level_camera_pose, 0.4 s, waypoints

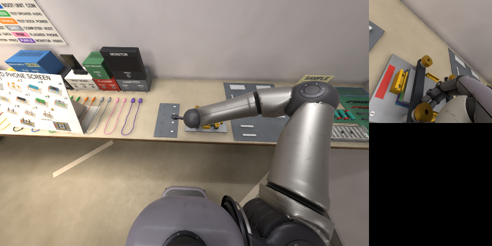R 68 535 333, 0 100 0, 51 0 86, 25, tips 11 18 104, 20 57 105, 6 56 105, -9 36 47. Base. Head 2 58. Camera 597, 0 85 53, 100 0 0
R517634333500600500551500586025t500500500i500500500m500500500r500500500 B500500500 E500500

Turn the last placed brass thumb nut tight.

R517634333500600500452500588043t501492500i500510500m500510500r500498507
